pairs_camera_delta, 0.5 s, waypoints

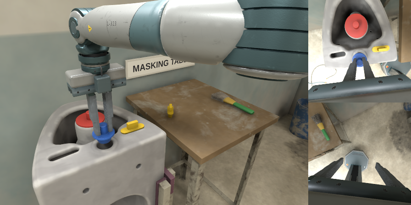R 758 -197 738, -2 88 47, 100 0 4, 128. L -137 69 545, -2 89 46, 83 -25 51, 22. Base. Camera 476, 2 -88 -47

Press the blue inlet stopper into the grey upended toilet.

R: position x=+0 y=+0 z=+0 | L: position x=-2 y=+34 z=+19 rotation rx=-1.0 ry=+0.5 rz=-1.0 grip=-22 | base forward=+0 left=+0 turn_left=+0.0
